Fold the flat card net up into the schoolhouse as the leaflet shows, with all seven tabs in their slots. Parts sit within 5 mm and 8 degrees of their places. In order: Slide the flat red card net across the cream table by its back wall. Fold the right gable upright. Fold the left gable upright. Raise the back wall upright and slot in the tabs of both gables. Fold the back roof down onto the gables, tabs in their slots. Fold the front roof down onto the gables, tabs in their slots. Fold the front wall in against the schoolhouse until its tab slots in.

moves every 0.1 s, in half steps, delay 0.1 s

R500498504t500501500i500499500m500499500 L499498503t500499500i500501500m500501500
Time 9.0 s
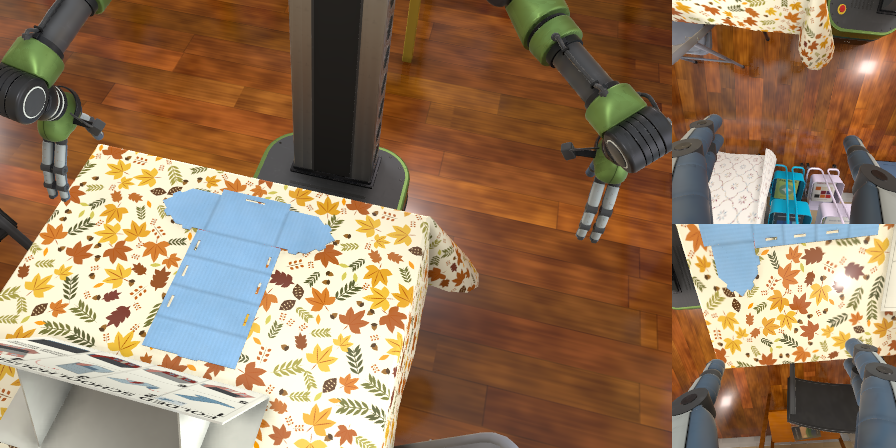C553 R387730458500600500474500403126t500425646i512574647m488574647e414645516 L615730440500600500526500597126t500575645i512426647m488426647e574655499

R501500502497510499500t500509500i500491500m500491500 L485502490492496498500t500495500i500505500m500505500
R504502500494524497500t500512500i500488500m500488500 L463508470478488494500t500495500i500505500m500505500
R508502498492536493500t500511500i500489500m500489500 L439514456468482492500t500495500i500505500m500505500
R508502498491542491500t500510499i500490499m500490499 L426512449463478491500t500495500i500504500m500504500
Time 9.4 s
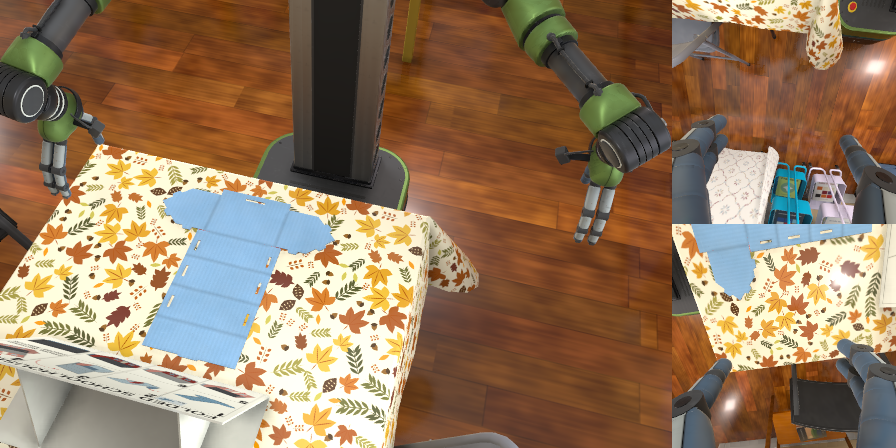C553 R388731457501600498467499406111t500435646i512563647m488563647e414645516 L612732437502600494522506597122t500570646i512431647m488431647e573656500

R510500497492544489500t500511500i500489500m500489500 L422510449462476493500t500495500i500505500m500505500
R510498497492546489500t500511500i500489500m500489500 L418506451463474495500t500496500i500504500m500504500
R511496499493546488500t500512500i500488500m500488500 L417502457463472500500t500496500i500504500m500504500
R512494498496546489500t500511500i500489500m500489500 L415498462464470501500t500496500i500504500m500504500
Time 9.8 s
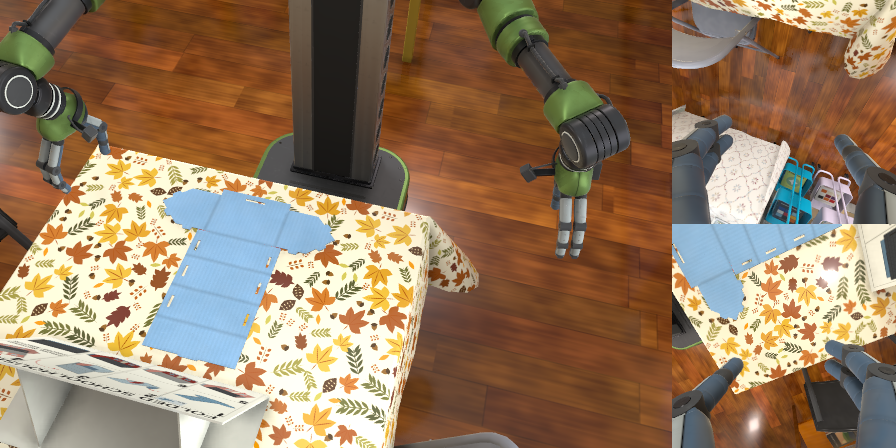C553 R389731456505600493444497417086t500448646i512551647m488551647e413647519 L600733428509596474509525596111t500565646i512437647m488437647e565661505

R512492498499544485500t500511500i500489500m500489500 L414494468464470506500t500496500i500504500m500504500
R511490499499544485500t500511500i500488500m500488500 L410492474465468508500t500496500i500504500m500504500
R512490500500544484500t500512500i500489500m500489500 L410488481467468511500t500496500i500504500m500504500
R514488501502544483500t500505499i500496499m500496499 L409486488470466512500t500496500i500504500m500504500
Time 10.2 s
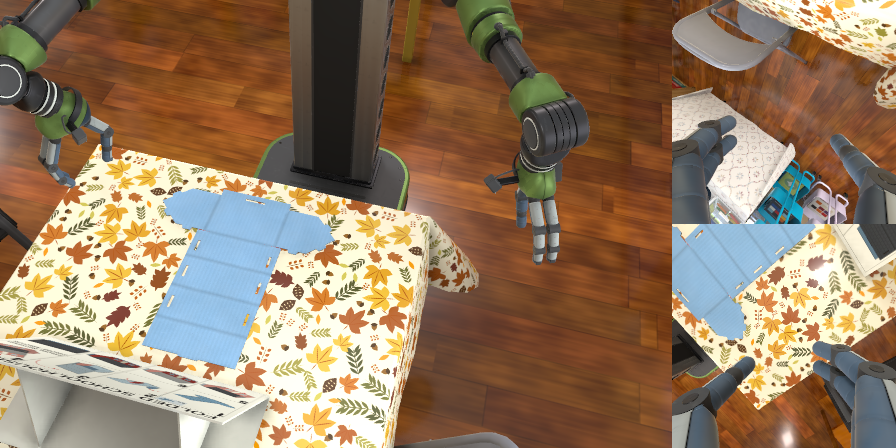C553 R392730455511599490425501434059t500461646i512537647m488537647e411649522 L585733421513589457491544589101t500560646i512441647m488441647e559666512

R514484501503544480500t500514497i500489498m500489498 L409482493472466515500t500496500i500504500m500504500
R514482501505542479500t500504499i500497499m500497499 L408480498474466519500t500496500i500504500m500504500
R514480501505542477500t500512498i500491499m500491499 L410478506478466521500t500496500i500504500m500504500
R515478503505540477500t500496501i500502501m500502501 L408476512479468523500t500496500i500504500m500504500
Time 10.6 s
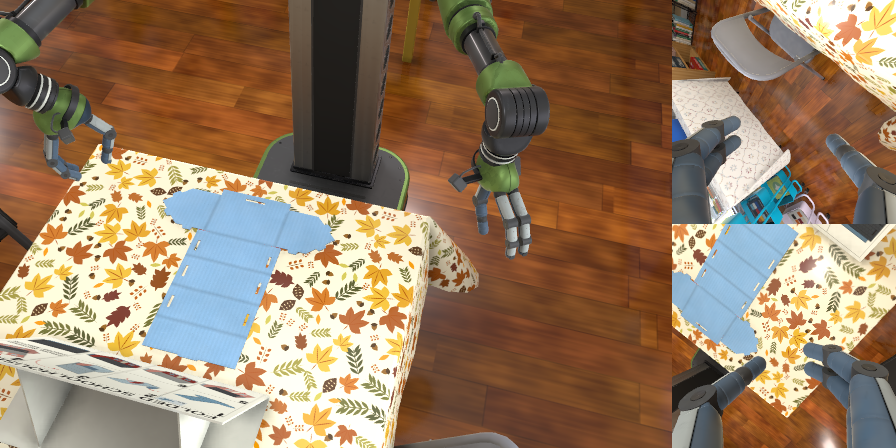C553 R394728455518598488411512455040t500472644i512529646m488529646e410651525 L570730419516583446470556577092t500555646i512446647m488446647e554670521

R515474503507540476500 L409476518482468526500t500496500i500504500m500504500
R517472502508538473500 L409474525483468528500t500496500i500505500m500505500
R515468503510536472500t500497501 L410472531487468530500t500496500i500505500m500505500
R516466505509536470500 L410472536488468532500t500496500i500505500m500505500
